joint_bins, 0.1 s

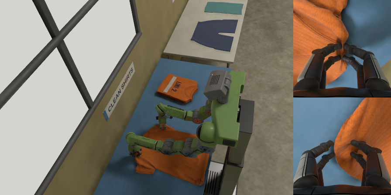R joints -5 7 17 83 129 136 27, 505 -163 854, 0 0 -100, -28 96 0, 44, tips 18 -30 146, 18 30 146, -18 30 146, -18 -29 146. L joints -3 35 18 39 143 112 -17, 643 169 872, 0 0 -100, 96 29 0, 0, tips 18 9 143, 18 -6 142, -18 -9 143, -18 7 143. Torso joints 773. Base. Camera 26 977 2710, 30 -58 -76, -94 -31 -13

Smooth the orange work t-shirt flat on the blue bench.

128 128 126 127 131 124 131 89 128 128 128 128 128 128 128 128 128 128 128 128 128 128 128 128 128 128 128 0 128 128 128 128 128 128 128 128 128 128 128 128 128 128 128 128
